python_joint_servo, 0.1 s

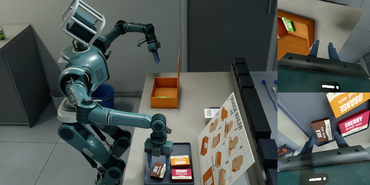R joints 109 65 -120 69 -89 84 -76, 482 -556 48, -4 -18 -98, 98 -20 0, 65. L joints 101 73 -86 120 99 -79 44, 420 263 142, 25 -26 -93, 9 97 -24, 30. Torso joints 343. Base. Camera 596 -1465 1001, -15 83 -53, 99 13 -9
right.servo_j([1.894, 1.135, -2.087, 1.201, -1.548, 1.458, -1.333])
right.gripper.move(0.065)
left.servo_j([1.760, 1.283, -1.509, 2.095, 1.732, -1.387, 0.772])
left.gripper.move(0.030)
torso.move(0.343)
base.move(0.000, 0.000, 0.000)

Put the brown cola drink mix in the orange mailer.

right.servo_j([1.866, 1.135, -2.088, 1.200, -1.548, 1.430, -1.324])
